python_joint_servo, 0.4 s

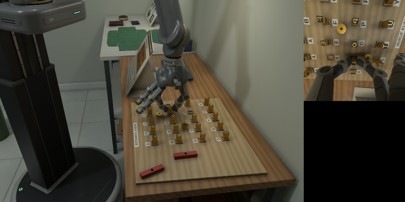R joints -26 58 -16 106 32 26 122, 552 105 865, 0 -1 -100, -84 -54 0, 12, tips 0 -19 176, 30 120 161, 0 16 179, -30 121 161. Torso joints 935. Base. Camera 842 -622 1372, -38 76 -53, 89 45 0
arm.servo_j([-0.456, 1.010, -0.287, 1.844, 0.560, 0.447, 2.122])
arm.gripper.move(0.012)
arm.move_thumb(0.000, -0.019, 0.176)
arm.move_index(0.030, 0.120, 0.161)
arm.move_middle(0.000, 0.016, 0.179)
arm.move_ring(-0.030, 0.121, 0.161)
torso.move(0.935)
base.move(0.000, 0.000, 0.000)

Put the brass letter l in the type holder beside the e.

arm.servo_j([-0.466, 0.988, -0.298, 1.856, 0.553, 0.461, 2.122])
arm.gripper.move(0.000)
arm.move_thumb(0.000, -0.008, 0.171)
arm.move_index(0.030, 0.112, 0.168)
arm.move_middle(0.000, -0.002, 0.171)
arm.move_ring(-0.030, 0.112, 0.168)
